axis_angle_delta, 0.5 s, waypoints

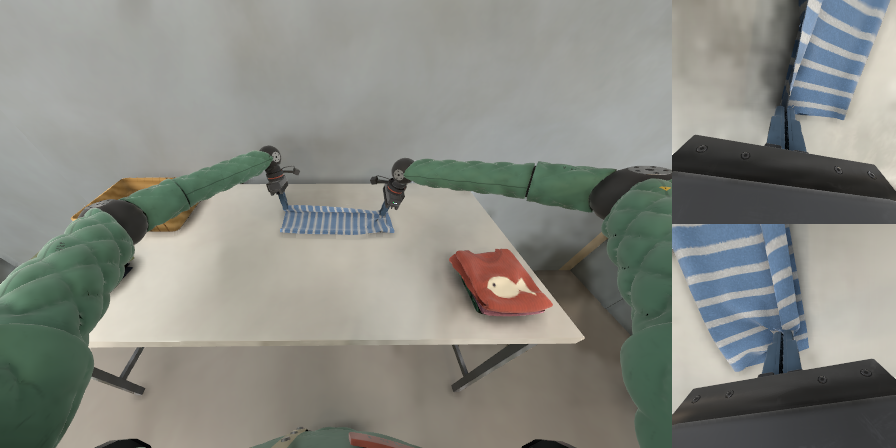R 866 -193 834, 11 21 -97, 99 -3 10, 2. L 904 216 833, -26 -20 -95, -97 3 26, 2. Base. Head 0 42. Camera 150 0 1428, 73 0 -68, 0 -100 0

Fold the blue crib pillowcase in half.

right position: -0.7 0.0 -0.8; rotation: -0.17 -0.98 -0.12 2.0; gripper: 0.0
left position: -0.1 0.2 -0.9; rotation: 0.67 -0.72 -0.21 0.1; gripper: 0.3
base: 0.0 0.0 0.0
